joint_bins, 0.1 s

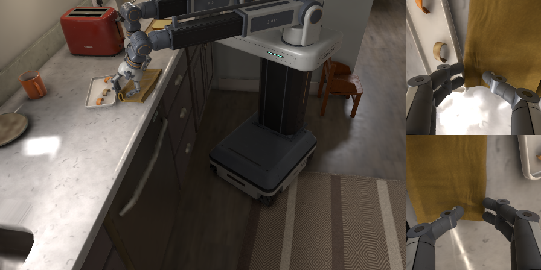R joints 12 97 118 -3 -94 47, 575 -309 950, 4 -6 -100, 51 -86 7, 27, tips 0 -22 145, 12 22 146, -12 21 146. L joints -23 93 265 19 -69 -39, 735 -212 951, 25 -43 -87, -45 74 -50, 27, tips 0 22 145, 12 -21 146, -12 -21 146. Torso joints 613. Camera 1281 789 1682, -51 -53 -68, -67 74 -7

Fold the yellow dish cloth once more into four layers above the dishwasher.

128 129 129 128 127 127 55 128 128 128 128 128 128 128 128 128 128 129 128 130 129 127 53 128 128 128 128 128 128 128 128 128 128
